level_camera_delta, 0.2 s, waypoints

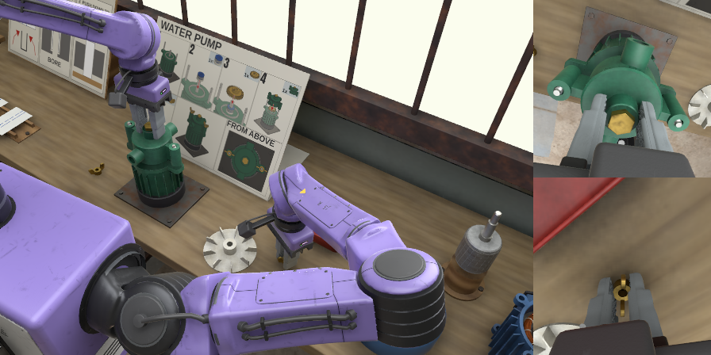R 59 849 583, 0 100 0, 51 0 -86, 16. L -223 666 771, 0 100 -1, 89 0 -45, 31. Base. Camera 863, 1 72 69, 100 -2 0

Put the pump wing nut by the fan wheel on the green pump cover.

R500500500500500500484 L499506500500500500490 B500500500
